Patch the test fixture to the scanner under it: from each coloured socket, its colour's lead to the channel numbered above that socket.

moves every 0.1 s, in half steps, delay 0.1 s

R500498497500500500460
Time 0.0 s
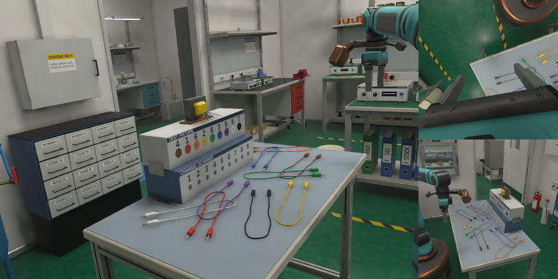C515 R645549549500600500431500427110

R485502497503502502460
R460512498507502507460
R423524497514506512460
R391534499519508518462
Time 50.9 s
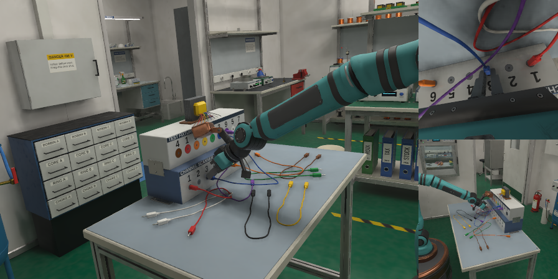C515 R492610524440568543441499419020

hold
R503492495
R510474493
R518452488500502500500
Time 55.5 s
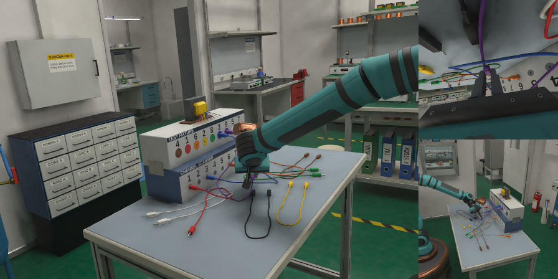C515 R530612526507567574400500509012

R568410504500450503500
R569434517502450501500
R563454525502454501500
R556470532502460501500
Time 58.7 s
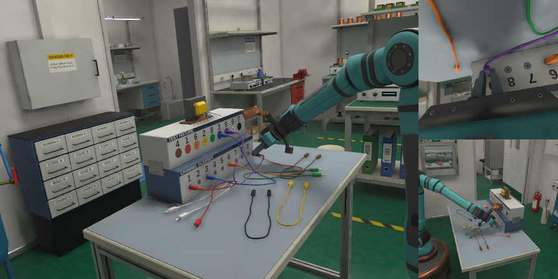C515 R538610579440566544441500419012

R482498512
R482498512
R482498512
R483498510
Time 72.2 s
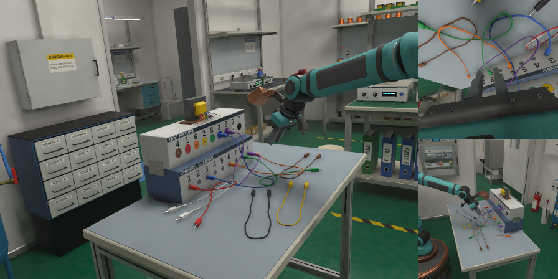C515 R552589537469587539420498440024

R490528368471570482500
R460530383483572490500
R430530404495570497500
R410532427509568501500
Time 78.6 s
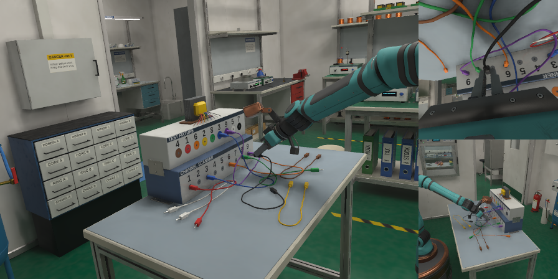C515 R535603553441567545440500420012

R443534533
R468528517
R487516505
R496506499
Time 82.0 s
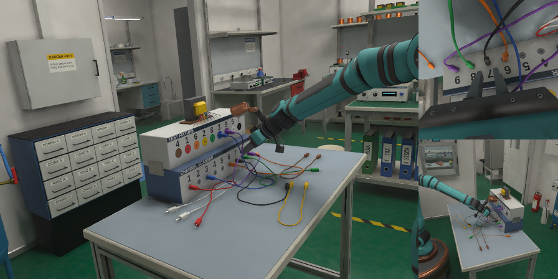C515 R527600557439566544441500419024

R594442419495530494500
R597470414491544491500
R593494414490552490500
R584508420488554489500
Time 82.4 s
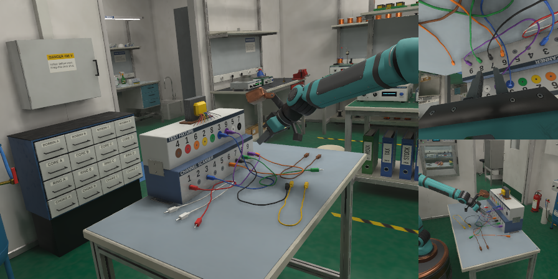C515 R543589544448569550430499429024

R578518425487554491500
R571522428487556491500
R568522431484562491500
R563522432483568493500
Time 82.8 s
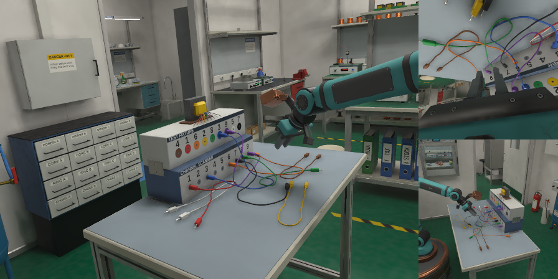C515 R558591530470576558410499456024

R558526436482572495500
R551530438481576496500
R542536444480576498500
R533544450480570501500
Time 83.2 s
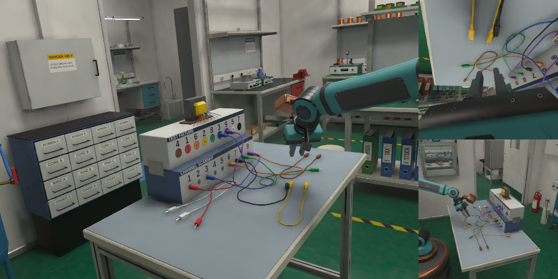C515 R568596518498583556400499498024

R522550462484554501500
R513552475489534502500
R506542487494518501500
R503524495
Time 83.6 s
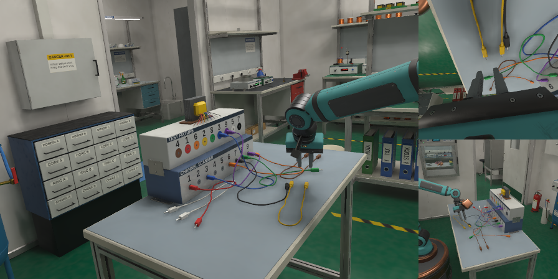C515 R573604511515588546405499533024

hold
hold
hold
hold
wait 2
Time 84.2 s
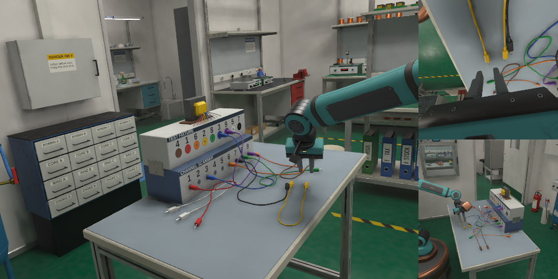C515 R573607511516588544407499536024

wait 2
R502504501511502495500
R503512507524502490500
R503524510540502482500
R505532511548502480500
R501540508540500484500
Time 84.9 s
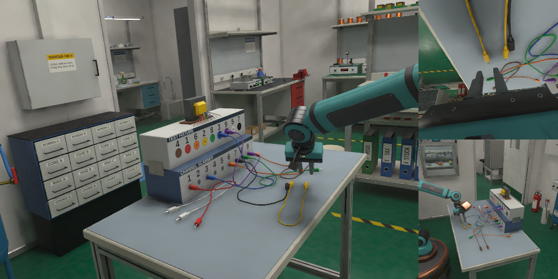C515 R573609512522581554407500537024

R501544506526500491500
R500540503511500495500
R503534500504500498500
R501518498
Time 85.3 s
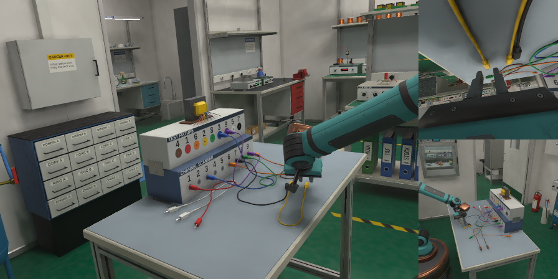C515 R574617513528567568407500537024

R502508497500500500476
hold
hold
hold
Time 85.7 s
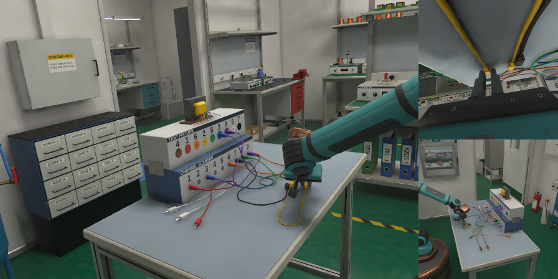C515 R574620513528567569407500537012

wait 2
R493476490500496500500
R485450477500492500500
R469422451500484500500
R455410429500476500500
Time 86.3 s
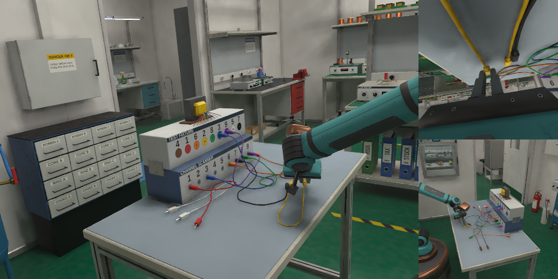C515 R572615511526567570406501534012

R440406411500468500500
R432408403499464502500
R427414395499462502500
R424418392499460502500
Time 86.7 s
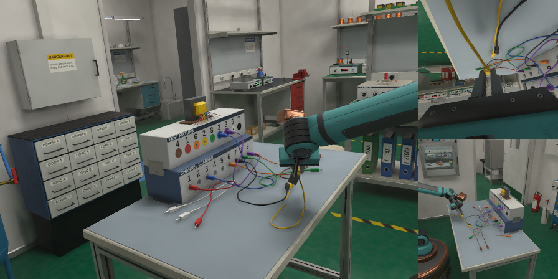C515 R561599495512567573401501516012

R425424388499458502500
R423426387499456502500
R420432385499456502500
R417434382499456502500
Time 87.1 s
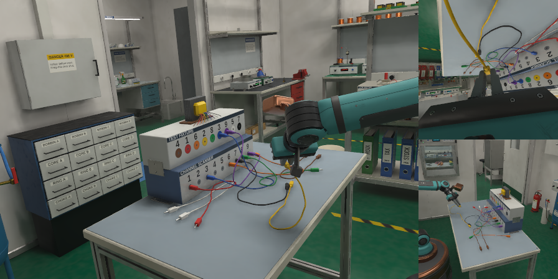C515 R548585476493567574400501490012

R415440381497456500500
R415444378497456500500
R413448377497456500500
R412450374500456500500
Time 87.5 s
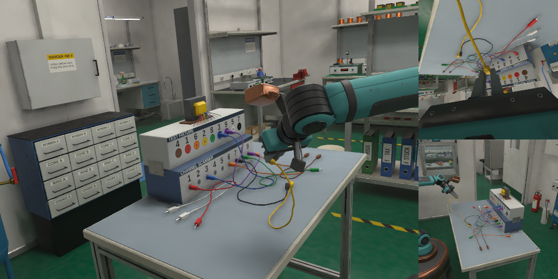C515 R533574455474567570406501465012

R410454375500456500500
R409460372499458502500
R406466373497458500500
R405472371497460500500
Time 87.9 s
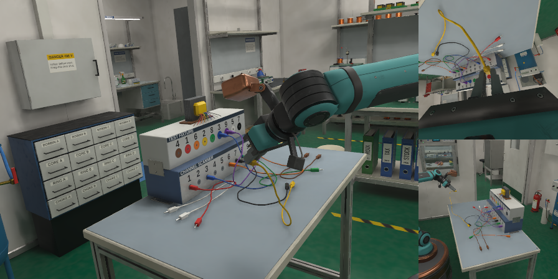C515 R517566433457567561419501442012

R401484374499462502500
R400498388499466502500
R418522447500472500500
R441542517500476500500
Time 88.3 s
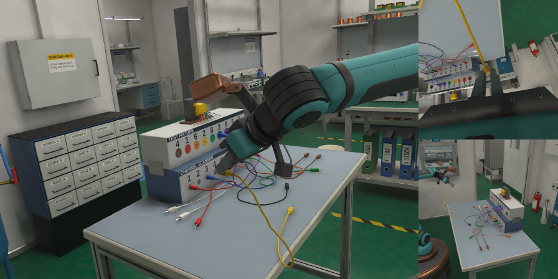C515 R500564412445567550434501425012

R479548585499484502500
R507546622
R525540638
R531538640
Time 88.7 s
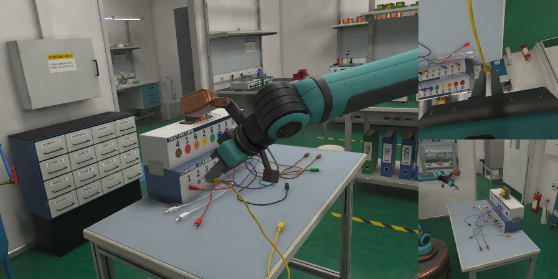C515 R496573426441567544441500419012

R532538638
R530538638
R528540637
R522542638
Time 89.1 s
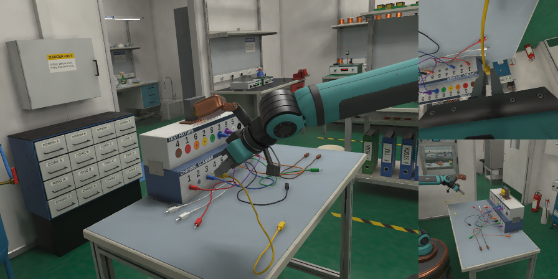C515 R501579450440567543441500419012

R520550639
R513554641
R507558642
R497562643
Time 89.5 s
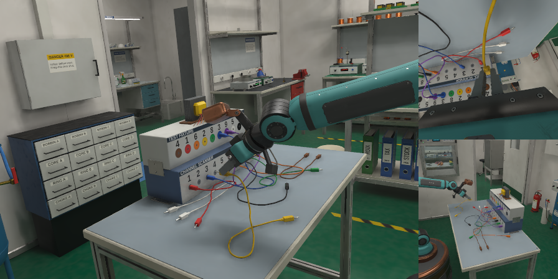C515 R504588474440567543441500419012

R485564639
R470566636
R453562619
R437558595
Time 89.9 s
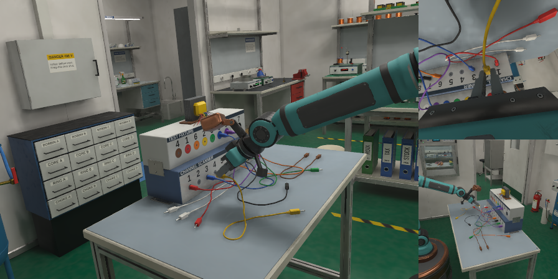C515 R500600498440567544441500419012

R441550566
R457546540
R479530519
R493516507
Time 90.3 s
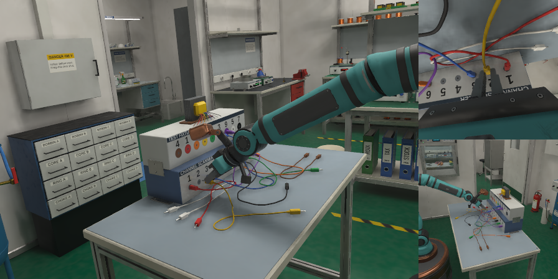C515 R490609510441567544440500420012

R499504502500498500500
hold
hold
hold
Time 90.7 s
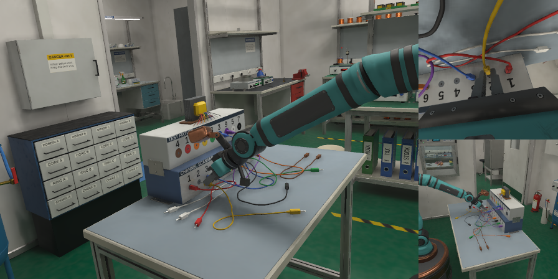C515 R489610510440567544441500419012

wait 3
R496496502
R491494506
R486496510500502500500
R485496511
R484498513
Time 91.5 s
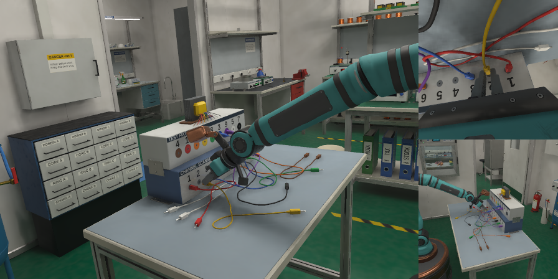C515 R488610511440567544441500419012

R484496513
R480498515500500503500
R482498515
R484498513
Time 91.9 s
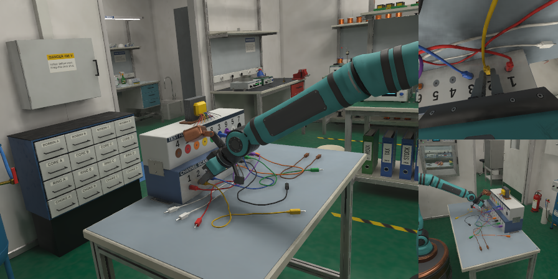C515 R486610513441568543441500420012

hold
hold
hold
R496498502
R501498498503500502512
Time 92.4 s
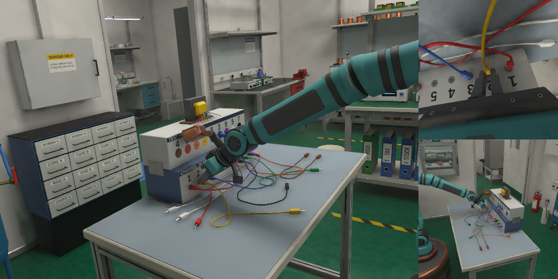C515 R485610514441568543441500420012

R504498498
hold
hold
R505492496
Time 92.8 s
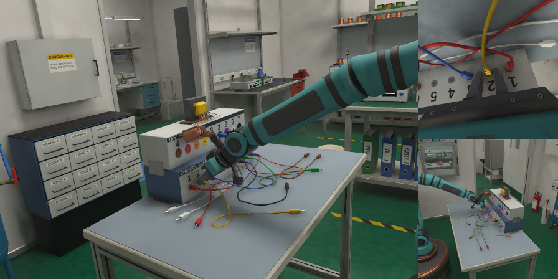C515 R485610514441567544441500419024

R511476491
R523456482
R543430467
R560412454500498500500
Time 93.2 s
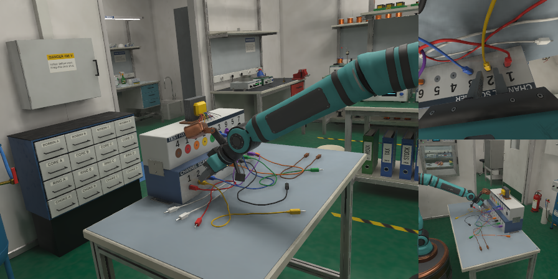C515 R486607512440567544441500420024

R558406438498490499500
R540414426496476495500
R499452418495456489500
R457492416493440485500
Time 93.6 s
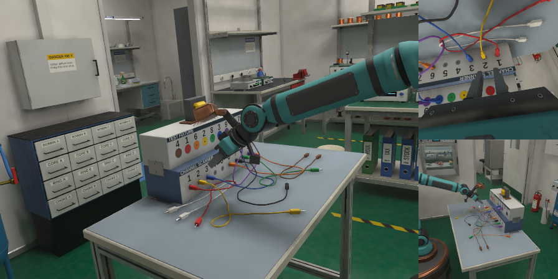C515 R496590501438569538448500415024

R426524418493428483500
R412536420492422480500
R415536426495420479500
R425534432498418479500
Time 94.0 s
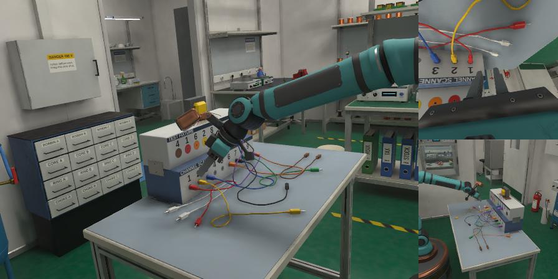C515 R484594486437577508488501401024

R440530446499418480500
R457524460502420480500
R473526476505426482500
R486530485506434485500
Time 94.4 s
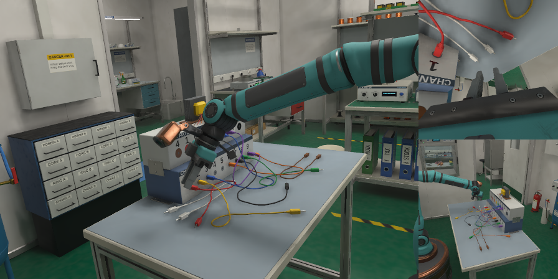C515 R474599477450585481537501407024

R493538493505452489500
R498542496502470494500
R501532498
hold
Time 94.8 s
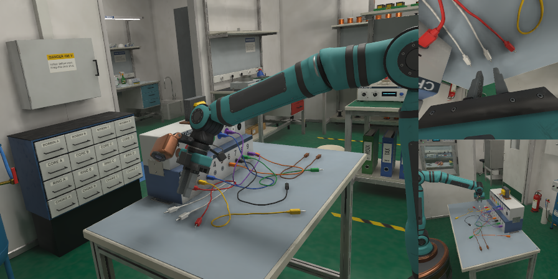C515 R472606476462588471561501421024

hold
hold
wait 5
R500504497493498510500
R497512493483496520500
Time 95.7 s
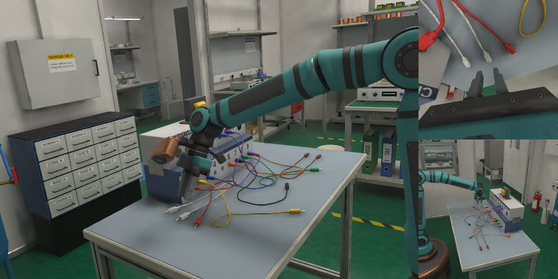C515 R472607476463588471562500421024

R495524489472494532500
R494532488468494539500
R494540491474494533500
R496542495482496522500
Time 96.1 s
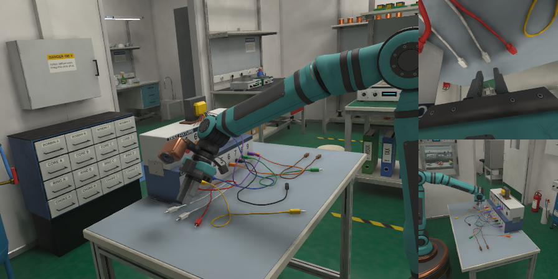C515 R471611474450576458564500423024

R498540496
R501532498497500505500
R503518500
R503504500500500500476
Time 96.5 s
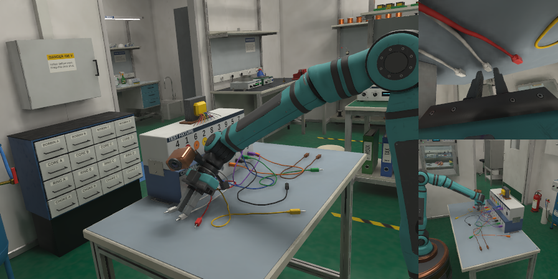C515 R470619474444567452565500424024

hold
R501498498
hold
hold
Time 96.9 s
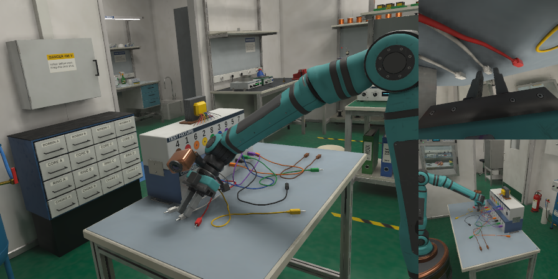C515 R471620474444567451565500424024

hold
hold
hold
hold
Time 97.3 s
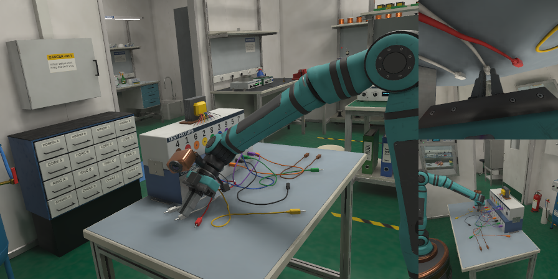C515 R471620474444567451565500424012

R500496497
R493486483
R484476464
R470472435
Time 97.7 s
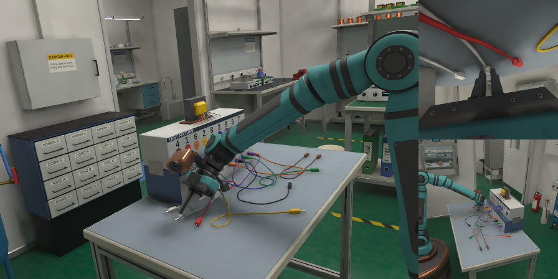C515 R470619473444567451565500424012

R460474411
R456482403
R460488408
R469494426
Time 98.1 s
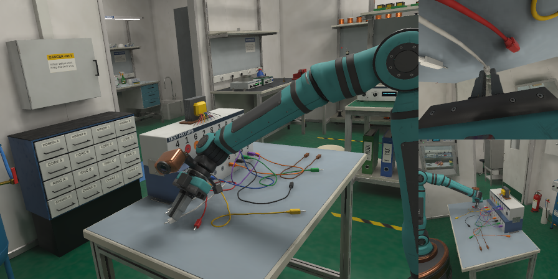C515 R464615459444568452565500424012

R479496446
R490496469
hold
hold
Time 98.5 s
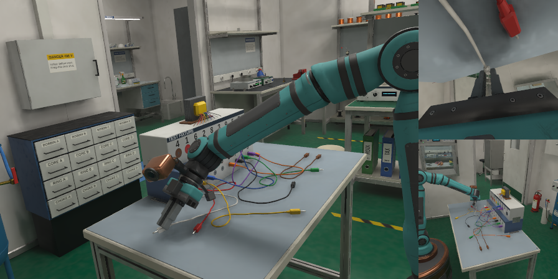C515 R459615448444568452565500424012

hold
hold
hold
hold
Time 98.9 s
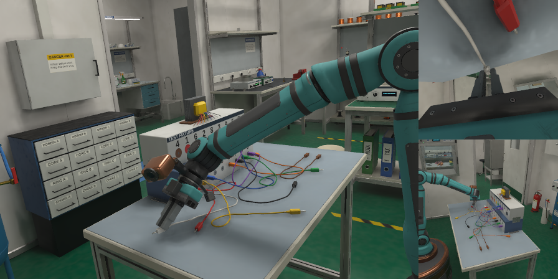C515 R459615448444567451565500424012

hold
hold
hold
hold
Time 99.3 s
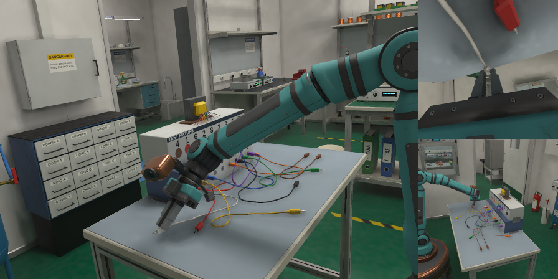C515 R459615448444567451565500424012

hold
hold
R484490481
R464482457
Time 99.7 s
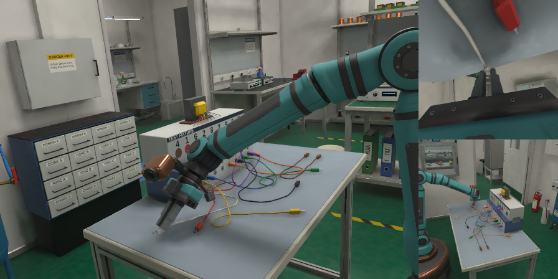C515 R459615448444567451565500424012

R439472427500502500500
R425460405
R418450391500506503500
R421440383500508503500
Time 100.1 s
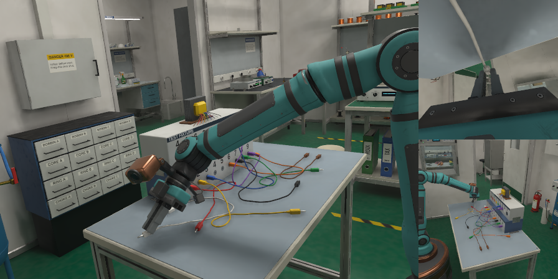C515 R449611437444568452565499424012

R429430379499510502500
R442424378499510502500
R457414377499514502500
R475408377499516502500
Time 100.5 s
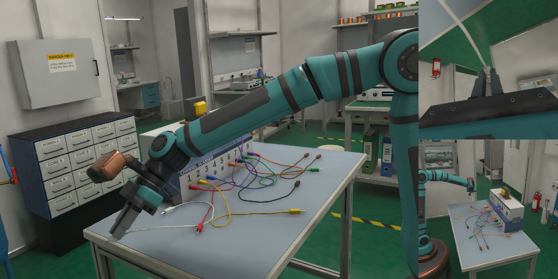C515 R436600416442568456561500420012

R495400379499518502500
R513398384499520502500
R533396391499522502500
R548398397499522502500
